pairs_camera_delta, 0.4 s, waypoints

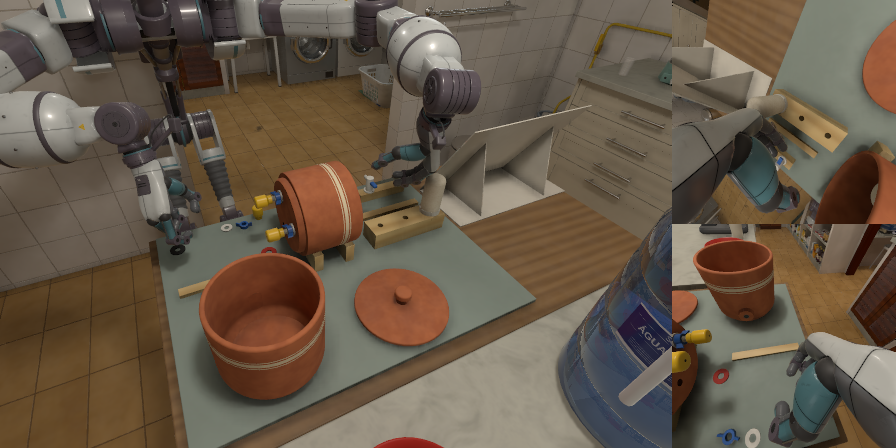R -327 -1 853, 38 47 80, -6 87 -49, 29, tips 24 24 134, 24 92 135, 9 55 92. L 130 -126 894, -73 29 61, -68 -32 -66, 64, tips 21 -16 153, 30 -100 154, 5 -101 155. Base. Camera 656, 2 -77 -64

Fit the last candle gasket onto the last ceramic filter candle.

R: position x=-54 y=+19 z=+16 rotation rx=-17.1 ry=-18.2 rz=+8.6 grip=+1 thumb thumb_x=+0 thumb_y=+0 thumb_z=+1 index index_x=+0 index_y=+0 index_z=+0 middle middle_x=+0 middle_y=+0 middle_z=-1 | L: position x=+52 y=-20 z=-12 rotation rx=-3.9 ry=+25.9 rz=-4.6 grip=-1 thumb thumb_x=+0 thumb_y=+0 thumb_z=+0 index index_x=+0 index_y=+0 index_z=+0 middle middle_x=+0 middle_y=+0 middle_z=-1 | base forward=+0 left=+0 turn_left=+0.0
